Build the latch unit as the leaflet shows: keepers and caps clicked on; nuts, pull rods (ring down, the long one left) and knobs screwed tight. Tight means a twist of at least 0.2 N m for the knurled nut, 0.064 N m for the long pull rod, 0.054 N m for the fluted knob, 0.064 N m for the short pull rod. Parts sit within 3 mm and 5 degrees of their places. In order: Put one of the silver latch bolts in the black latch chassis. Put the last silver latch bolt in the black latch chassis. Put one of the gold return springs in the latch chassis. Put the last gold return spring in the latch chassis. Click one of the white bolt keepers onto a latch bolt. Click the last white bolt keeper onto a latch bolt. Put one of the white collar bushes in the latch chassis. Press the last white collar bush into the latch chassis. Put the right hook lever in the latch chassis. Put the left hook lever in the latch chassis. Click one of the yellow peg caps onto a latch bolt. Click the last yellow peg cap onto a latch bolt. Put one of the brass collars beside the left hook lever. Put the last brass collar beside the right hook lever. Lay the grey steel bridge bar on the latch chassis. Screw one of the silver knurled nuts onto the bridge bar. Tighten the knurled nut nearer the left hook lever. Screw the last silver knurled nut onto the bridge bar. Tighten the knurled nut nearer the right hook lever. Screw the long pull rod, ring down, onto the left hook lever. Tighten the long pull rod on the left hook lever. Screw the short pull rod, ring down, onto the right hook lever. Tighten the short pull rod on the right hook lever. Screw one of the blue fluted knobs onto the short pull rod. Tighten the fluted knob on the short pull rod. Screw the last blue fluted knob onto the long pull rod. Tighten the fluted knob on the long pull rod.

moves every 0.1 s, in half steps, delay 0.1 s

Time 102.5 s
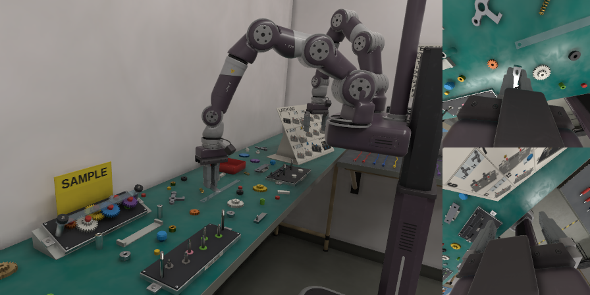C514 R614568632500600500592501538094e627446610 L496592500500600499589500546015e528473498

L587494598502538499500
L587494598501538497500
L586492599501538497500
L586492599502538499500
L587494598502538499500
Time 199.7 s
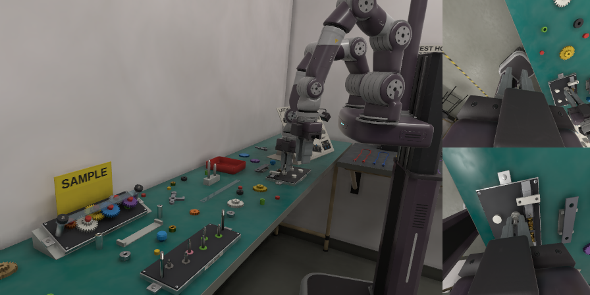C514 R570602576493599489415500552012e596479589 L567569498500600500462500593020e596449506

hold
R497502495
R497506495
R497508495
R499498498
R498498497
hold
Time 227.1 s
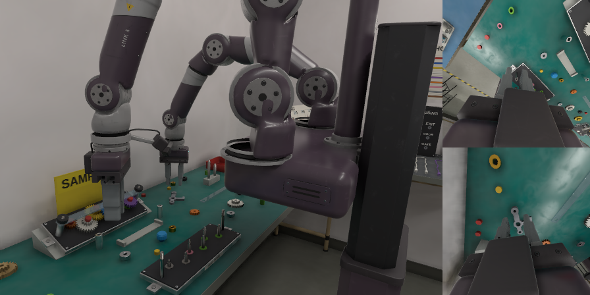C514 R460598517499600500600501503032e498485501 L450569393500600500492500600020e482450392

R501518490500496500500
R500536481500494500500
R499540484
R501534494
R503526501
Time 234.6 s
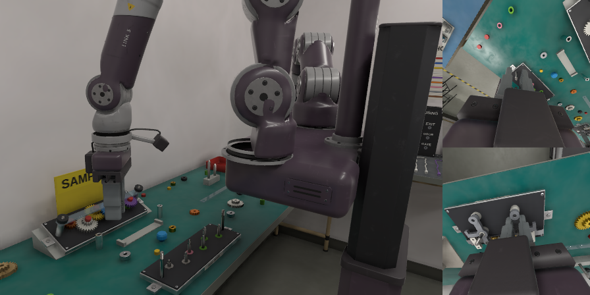C514 R574601572500600500449500414015e572481541 L450569393500600500492500600020e482450392

R499502498
R499504498
R501504497
R501504497
hold
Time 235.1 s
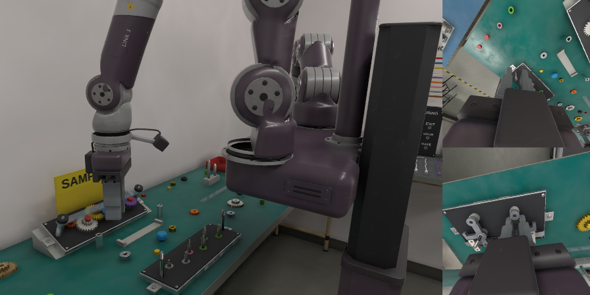C514 R574603572500600500449500414015e572482542 L450569393500600500492500600020e482450392

R501500497
hold
hold
R501500497500500500514
R501500497500500500512
hold
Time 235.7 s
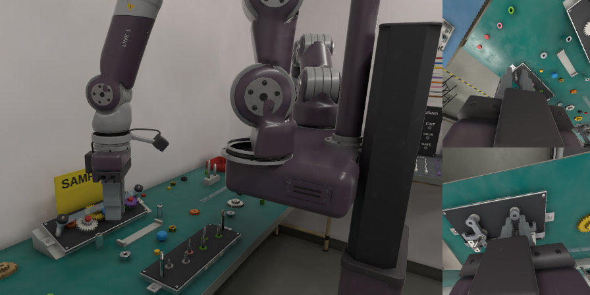C514 R574603572500600500449500414028e572483542 L450569393500600500492500600020e482450392

R500498500
R500494500
R499480498
R501464497
R501446497
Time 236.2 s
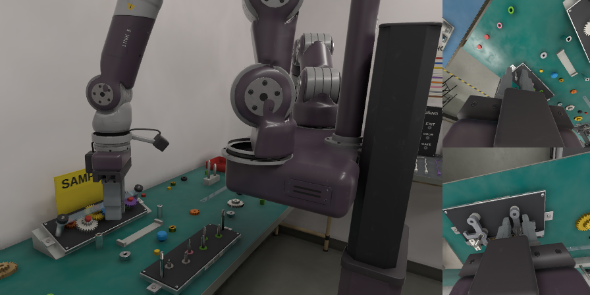C514 R574601572500600500449500414027e572482542 L450569393500600500492500600020e482450392

R491436494500496500500
R453444478500480500500
R411464462500466500500
R391482454500460500500
R386492452498458501500
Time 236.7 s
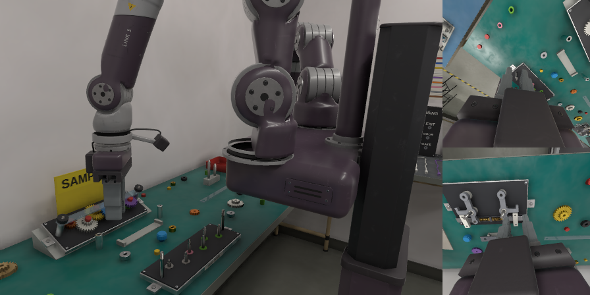C514 R561588567500600501465501407027e565469536 L450569393500600500492500600020e482450392

R385498451498458501500
R385500448498456501500
R386498450498456501500
R386498450498458501500
R385498451499458503500
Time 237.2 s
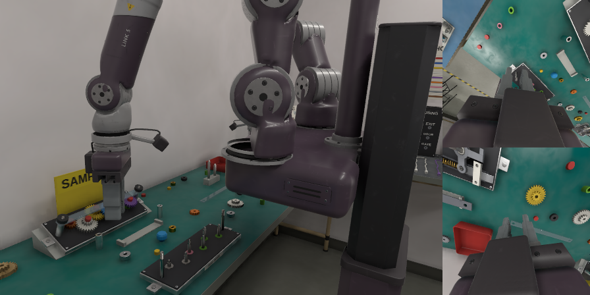C514 R530588554501600501503501400027e543467529 L450569393500600500492500600020e482450392

R385500451499458503500
R386500450499458503500
R385498451499458503500
R383498452498456501500
R382500457498456501500
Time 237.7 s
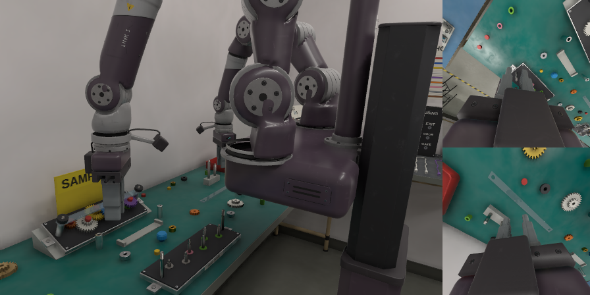C514 R499588541501600501541501409027e523468519 L450569393500600500492500600020e482450392

R379500464498458504500
R379500471498458504500
R379502478499458503500
R381508486499458503500
R401526490499462503500
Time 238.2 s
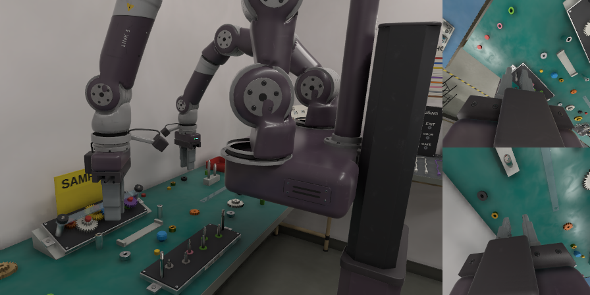C514 R467588533501600501573500432027e506477510 L450569393500600500492500600020e482450392

R424544492499468503500
R459544496499480503500
R487532499500490504500
R498516501
hold
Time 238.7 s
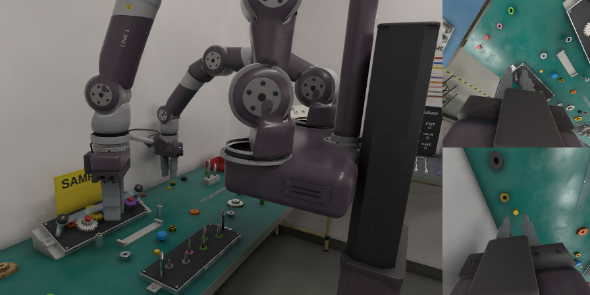C514 R453598532500600500586500448027e498492508 L450569393500600500492500600020e482450392

R502500499500500500500
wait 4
R503498501
hold
R503498501
hold
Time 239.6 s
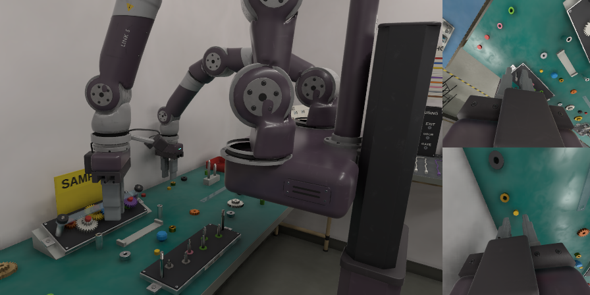C514 R453598532499600500586501448027e498493508 L450569393500600500492500600020e482450392

hold
R502516499
R502536499
R502540499
R503534501
R501526502
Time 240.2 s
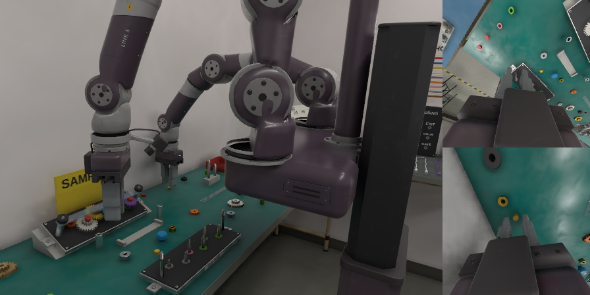C514 R453605532500600500586500448027e497498509 L450569393500600500492500600020e482450392

R502520499
hold
R502502499
hold
hold
R503498501500500500495
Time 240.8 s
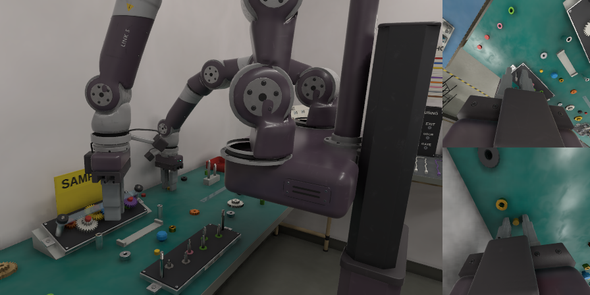C514 R453609532500600500586500448027e497503509 L450569393500600500492500600020e482450392

hold
hold
R502498499501500502495
hold
R502498499500500500495
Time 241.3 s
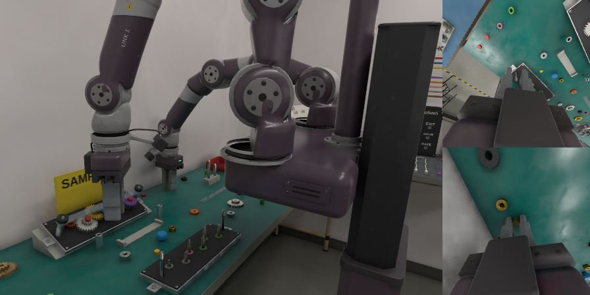C514 R453609532499600501586501448017e497502509 L450569393500600500492500600020e482450392

hold
R502498499500500500496
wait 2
R503490501
R503456501
R509422499500498500500
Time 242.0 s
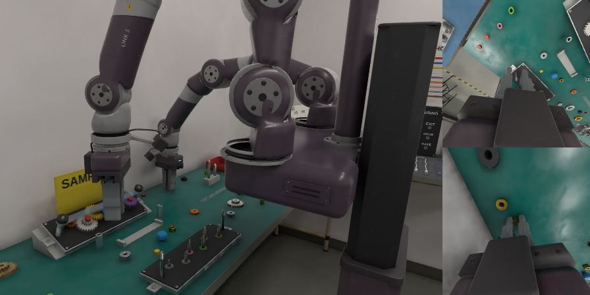C514 R453608532499600501586501448014e497502509 L450569393500600500492500600020e482450392

R549424495499482498500
R592448491499466498500
R616472487499460498500
R624484486499458498500
R626490485501458497500
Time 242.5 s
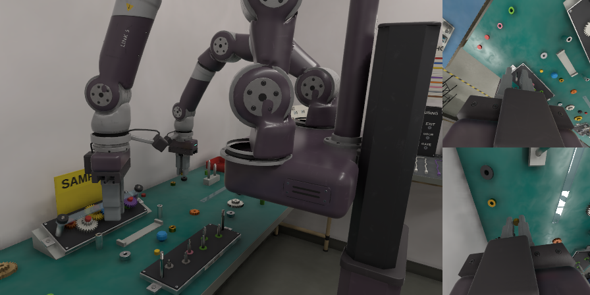C514 R469594531498600501594502467014e505480509 L450569393500600500492500600020e482450392

R626492488501458497500
R624492493500458496500
R624492501500458496500e552468528 Le502500499
R622492519499458498500
R614492540499458498500
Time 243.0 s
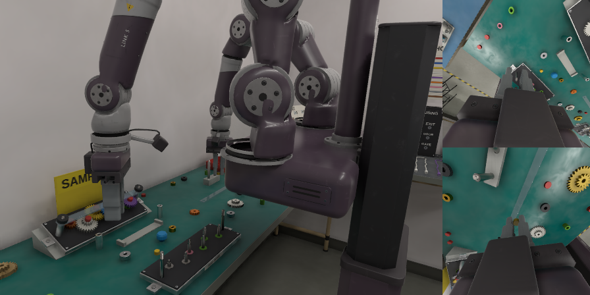C514 R502591529499600501600501506014e519468513 L450569393501600500492500600020e482450392

R606492560501458497500
R598494575502458499500
R592494583502458499500
R591494586501458497500
R590494587501456497500
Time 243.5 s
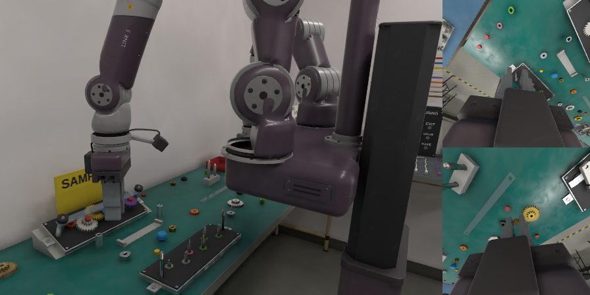C514 R529590546498600500590502544014e539466526 L450569393500600500492500600020e482450392

R590494587503456498500
R590494587503458498500
R589496586501458497500
R584506582501460497500
R573520572503464498500
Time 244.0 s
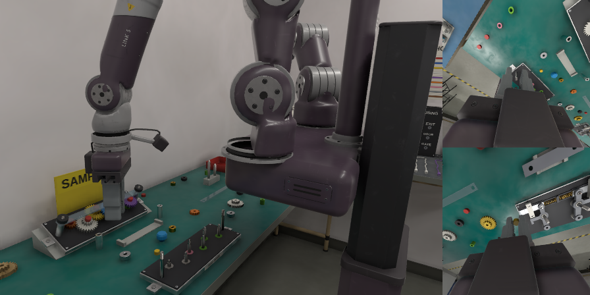C514 R553588569499600500566501575014e558470536 L450569393500600500492500600020e482450392

R544532543503478498500
R517538515
R503530501502498499500
R501518497
R501506497
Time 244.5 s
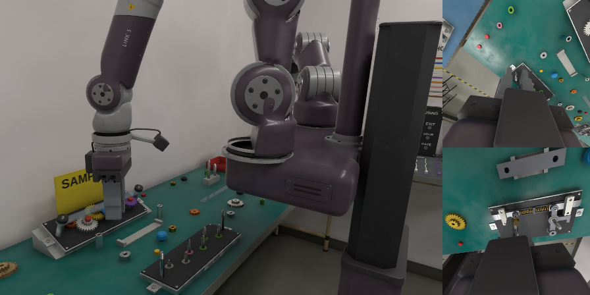C514 R563597579500600500552500585014e564480542 L450569393500600500492500600020e482450392

hold
hold
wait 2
R500498496
hold
hold
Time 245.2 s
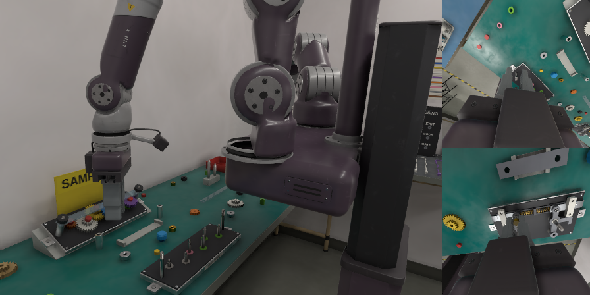C514 R563598579500600500552500585014e564481543 L450569393500600500492500600020e482450392

hold
R499500498500500500490
R502504499
R502506499
R501506497
R501504497
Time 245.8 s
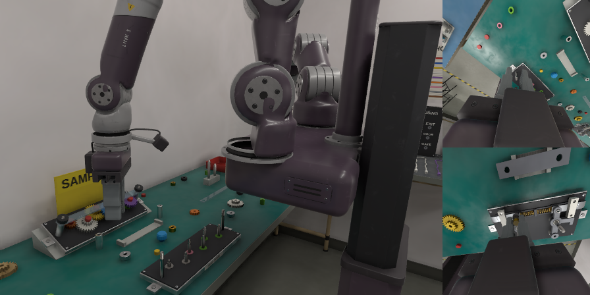C514 R563599579500600500552500585013e564482543 L450569393500600500492500600020e482450392

R502502499
R500502500
R499502498
R501502497
R501502497
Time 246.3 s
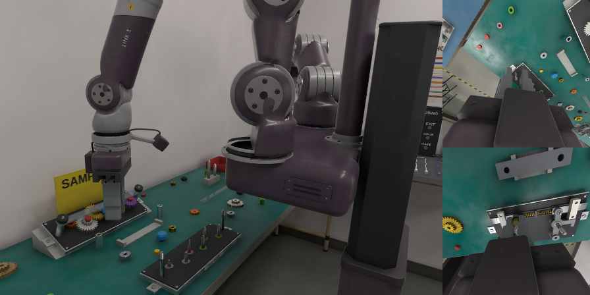C514 R563600579500600500552500585013e564483543 L450569393500600500492500600020e482450392

R501502497
hold
R501500497
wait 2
R501500497
R501502497
R501504497
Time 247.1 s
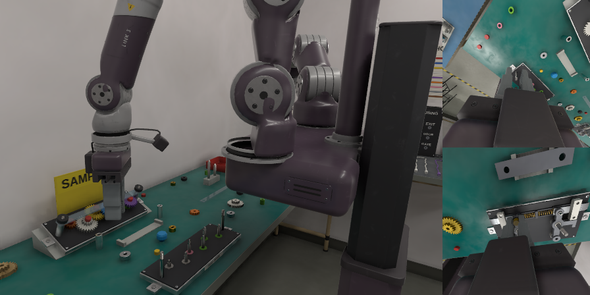C514 R563601579500600500552500585013e564484543 L450569393500600500492500600020e482450392

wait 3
R501500497
hold
R501498497
hold
hold
R501498497500500500515
R501498497500500500514
hold
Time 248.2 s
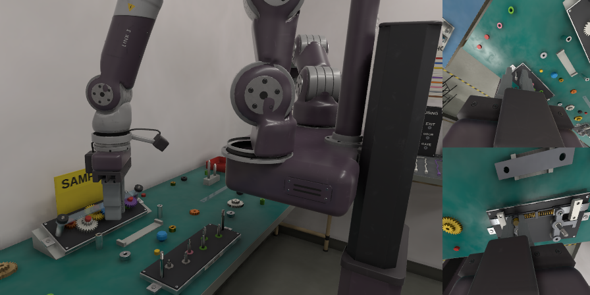C514 R563601579500600500552500585013e564484544 L450569393500600500492500600020e482450392

hold
R500478500 L499492484500494500500
R500442500 L493482457500484500500
R486430475 L488480422500472500500
R461448437 L484488394500462500500
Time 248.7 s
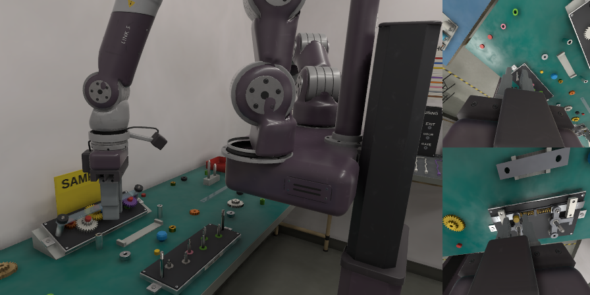C514 R563598579500600500552500585027e564479542 L450567391500600500489500599020e483449390

R441470409 L482498380500458500500
R431488397 L482504383499460498500
R432498394 L486512404499466498500
R432502394 L490518437497476499500
R433502396 L497514466497486499500
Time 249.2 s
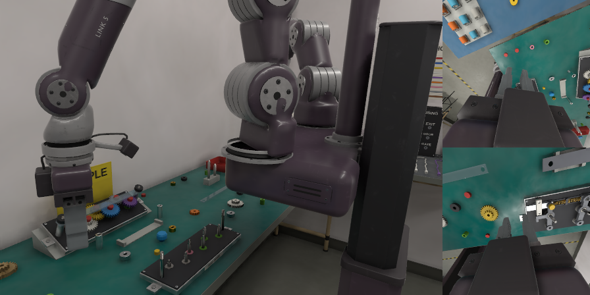C514 R548589557500600501552499585027e553466532 L445567362501600502454499589020e479451376

R434502398 L500506486498494501500
R433502396 L501500497498498501500
R433504396e434498443 L502500499
R433504396
R433500396
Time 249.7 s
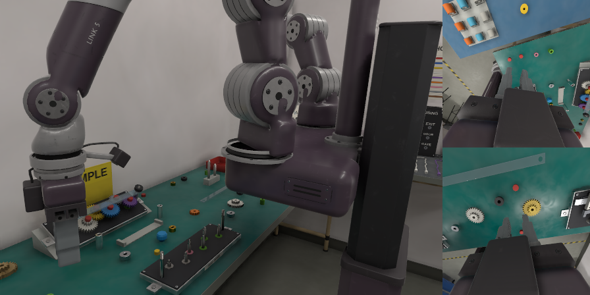C514 R529590529500600501552500585027e535464519 L444569358501600500448500585020e478453373

R432498399
R430498400
R429498401
R429498401
R426498400
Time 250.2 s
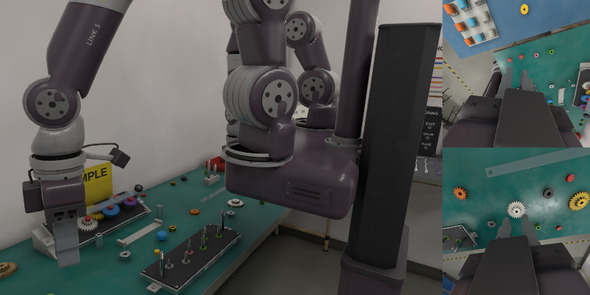C514 R511591501500600501552499585027e516464497 L444569357501600500448500585020e478454373

R426498400 L501498502
R426498397
R426498397
R425498399
R425498399
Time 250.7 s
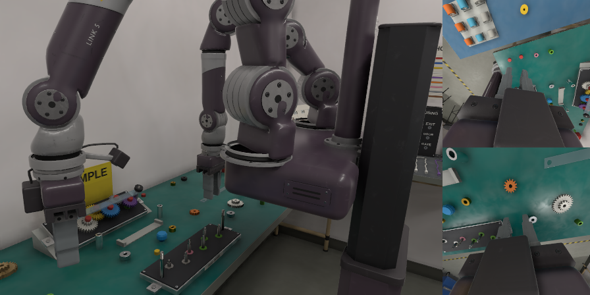C514 R492592473500600501552499585027e500465473 L444569357501600500448500585020e478454374

R424496397
R424496397
R430502395
R431504397
R437508403
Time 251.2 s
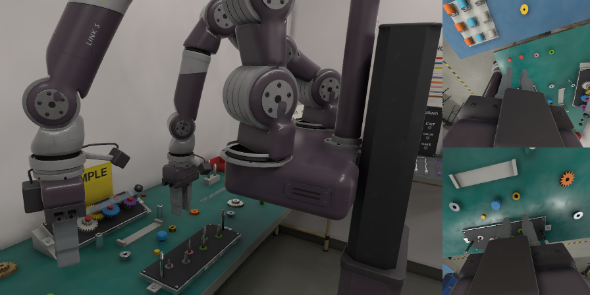C514 R472592446500600501552499585027e497470453 L444569357501600500448500585020e479454374

R446516416
R461522440
R482526471
R496520491
hold
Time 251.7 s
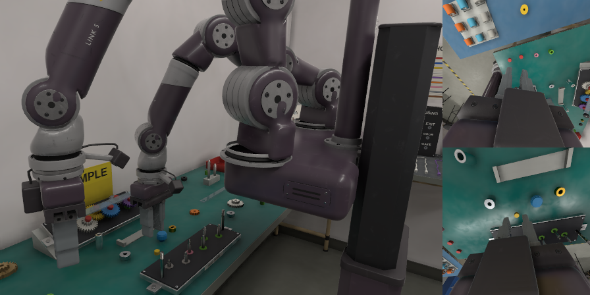C514 R460597427500600500552500585027e495482443 L444569357501600501448500585020e479454374

R503500501
hold
hold
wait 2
L504498502
R502500503 L505498504
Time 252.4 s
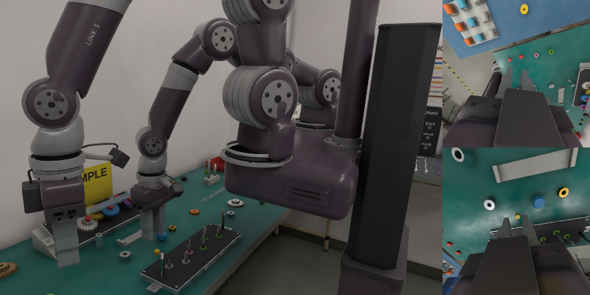C514 R460598427500600500552500585027e495482442 L444569357501600501448500585020e479454374

hold
R503498501
hold
R504500500
R513518494
R521534491
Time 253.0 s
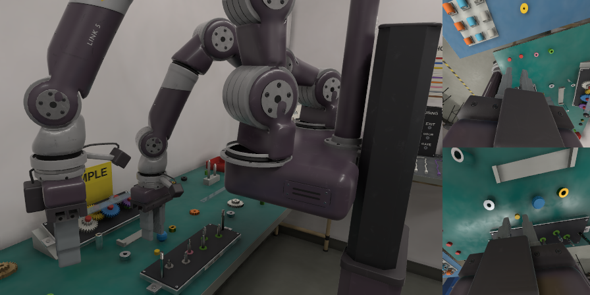C514 R460598427500600500552501585027e495483442 L444569358501600501448500585020e479453374

R516538495
R506534498
R504528500
R503518501
R501508502
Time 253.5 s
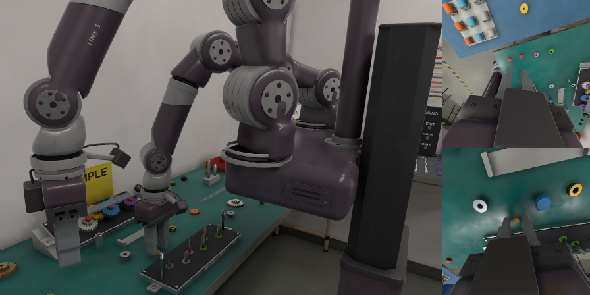C514 R463608426500600500552500585027e494490440 L444569358501600501448500585020e479453374

hold
hold
R503498501
R503500501501500502495
hold
R503498501500500500495
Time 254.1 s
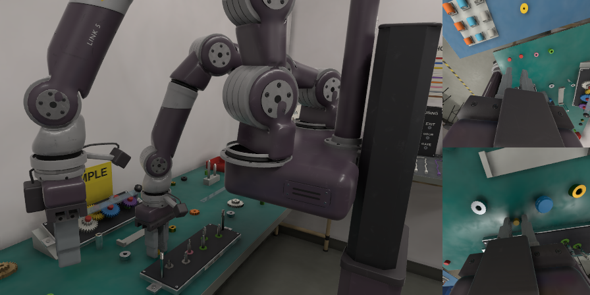C514 R462609426499600500552501585022e494491440 L444569358501600501448500585020e479453374

hold
R502498499500500500495
hold
R503498501500500500496
hold
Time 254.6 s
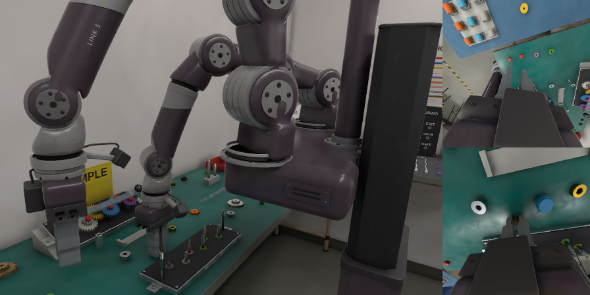C514 R462609426499600500552500585014e494491440 L444569358501600501448500585020e479453374

R501490502
R501454502
R507420507
R530426543 L503496501
R554450579
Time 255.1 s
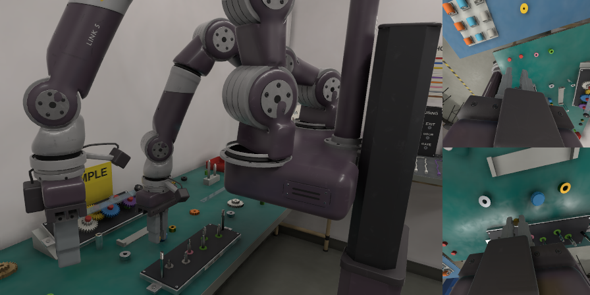C514 R463598427499600500552501586013e496483441 L444569358501600501448500585020e479453374

R568474601
R571488609
R572494611
R572494608
R567494597
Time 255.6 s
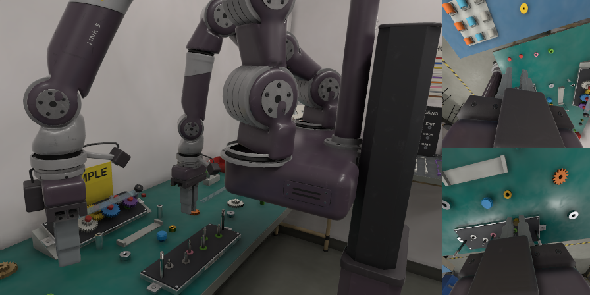C514 R481593455499600499552501586013e498469457 L444569358501600501448500585020e479453374

R561496587
R559496588
R563494597
R571494606
R575494609
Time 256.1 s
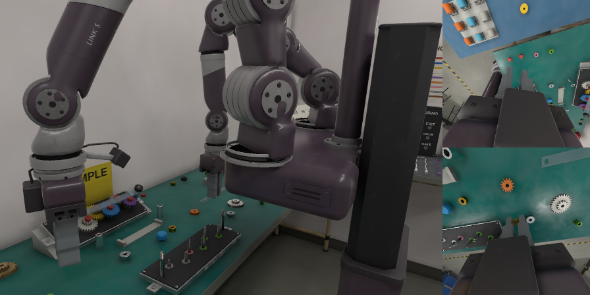C514 R498592480499600499552501586013e499465478 L444569358501600501448500585020e479453374

R572494608
R572496608
R572496608
R574494607
R574494607
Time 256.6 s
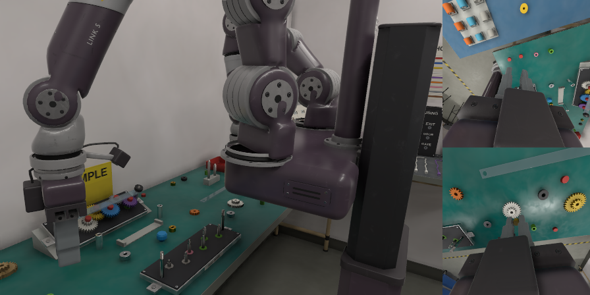C514 R515591507499600499552501586013e512464510 L444569358501600501448500585020e479454374

R571496606
R570496607
R570496607
R568496606
R570494607
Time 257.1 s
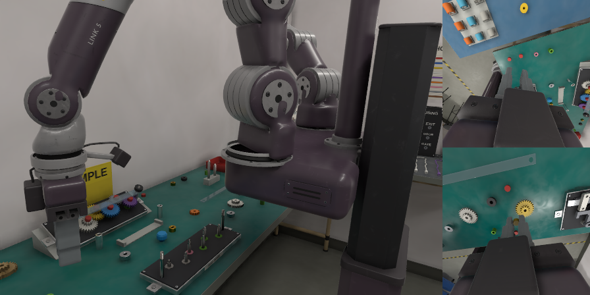C514 R536590539500600500552500586013e537463530 L444569358501600501448500585020e479454374

R570492612
R572494611
R574496607
R573494610
R572494608
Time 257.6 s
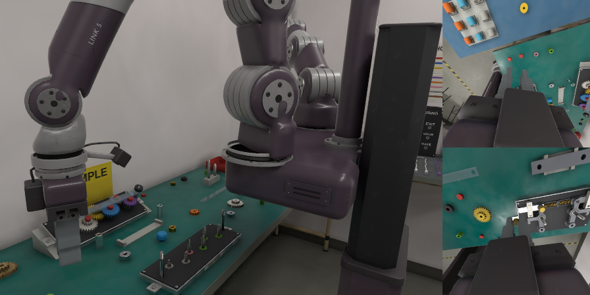C514 R555589568499600500552501586013e557467539 L444569358501600501448500585020e479454374

R572496608
R570502605
R567514600
R552528576
R525538539
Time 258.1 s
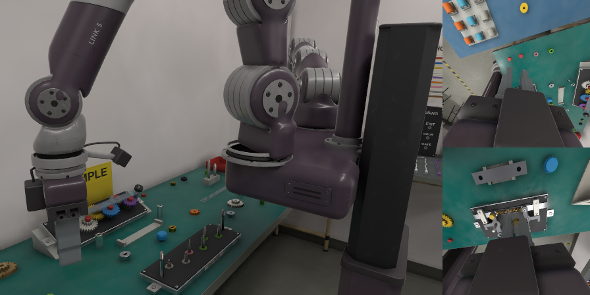C514 R573590596499600499552501585013e569481547 L444569358501600501448500585020e479454374

R508538512
R502526499
R501512497
hold
R501500497
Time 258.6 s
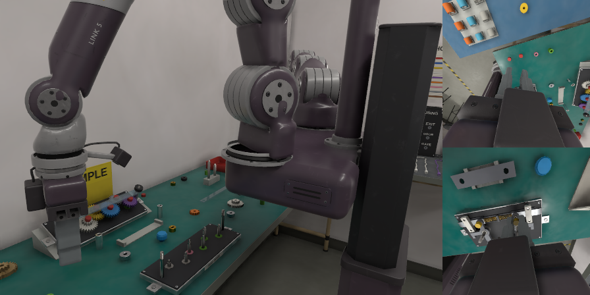C514 R575597599500600501552499585013e571491550 L444569358501600500448500585020e479454374

hold
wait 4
R499496498
hold
R501498497
hold
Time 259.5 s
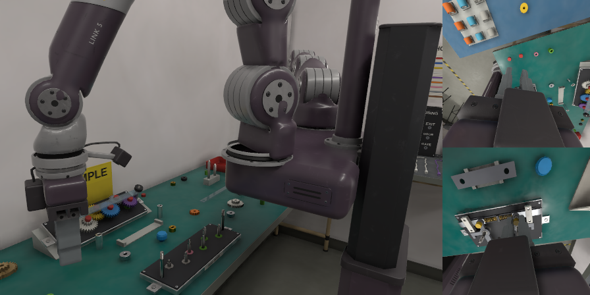C514 R575597598500600501552499585013e571490550 L444569358501600500448500585020e479454374

R501498497500500500490
R501500497
R501504497
R501506497
R500506500
R500504500
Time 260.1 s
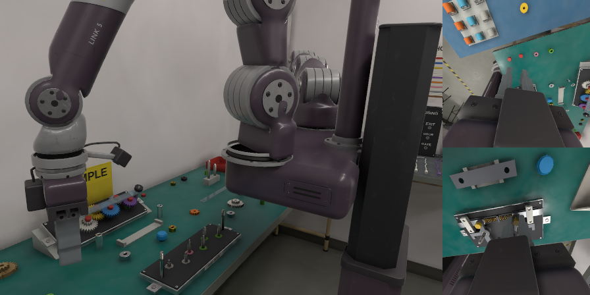C514 R575599598500600500552500585013e571491550 L444569358501600500448500585020e479454374

R501502497
R501502497
R501502497
R501502497
R502502499
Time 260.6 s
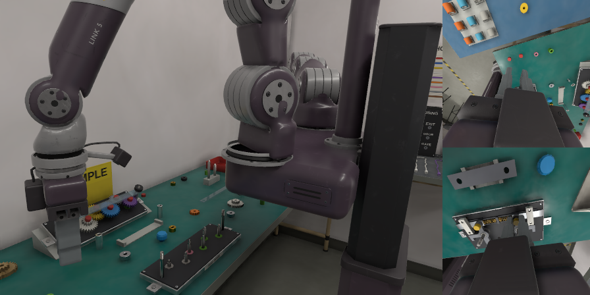C514 R575600598500600500552500585013e571492550 L444569358501600500448500585020e479454374

R500502500
hold
hold
R501498497
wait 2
R502500499
R502502499
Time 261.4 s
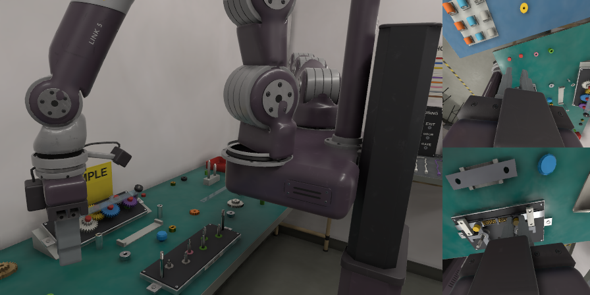C514 R575601598500600501552500585013e571493550 L444569358501600500448500585020e479454374

R501502497
R499504498
hold
hold
R501500497
